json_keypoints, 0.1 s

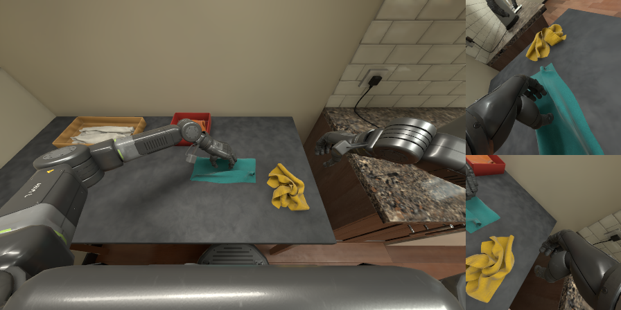R 374 -303 172, 0 0 -100, 99 14 0, 32, tips 15 24 124, 21 70 126, 4 70 126, -13 71 122, -27 73 109. L 431 41 36, 0 0 -100, 0 100 0, 43, tips 15 -18 125, 21 -76 125, 4 -76 126, -13 -76 122, -27 -79 109. Base. Head 0 53. Camera 67 -1 593, 60 0 -80, 0 -100 0
{"right": {"points": [374.2, -302.9, 292.1, 348.7, -306.4, 172.1, 399.8, -299.3, 172.1], "thumb": [14.8, 23.6, 124.1], "index": [20.9, 70.1, 125.6], "middle": [3.9, 70.5, 125.7], "ring": [-12.9, 70.6, 121.8], "little": [-27.4, 72.5, 109.4]}, "left": {"points": [431.9, 41.6, 155.5, 431.4, 72.8, 35.4, 431.3, 9.4, 35.6], "thumb": [14.7, -17.6, 124.5], "index": [20.9, -76.1, 125.4], "middle": [4.1, -75.8, 125.6], "ring": [-12.7, -76.3, 121.9], "little": [-27.5, -78.5, 109.5]}, "base": [0.0, 0.0, 0.000], "head": [0.000, 0.918]}

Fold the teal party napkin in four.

{"right": {"points": [374.4, -302.9, 292.1, 348.8, -306.5, 172.1, 399.9, -299.4, 172.1], "thumb": [14.7, 23.2, 124.4], "index": [20.9, 70.4, 125.8], "middle": [4.0, 70.6, 125.8], "ring": [-12.8, 70.6, 121.7], "little": [-27.4, 72.7, 109.4]}, "left": {"points": [433.5, 40.6, 146.6, 433.1, 71.8, 26.5, 432.9, 8.4, 26.8], "thumb": [14.8, -17.9, 124.5], "index": [20.9, -75.6, 125.4], "middle": [4.2, -75.4, 125.5], "ring": [-12.7, -75.9, 121.9], "little": [-27.4, -78.2, 109.3]}, "base": [0.1, 0.0, 0.000]}
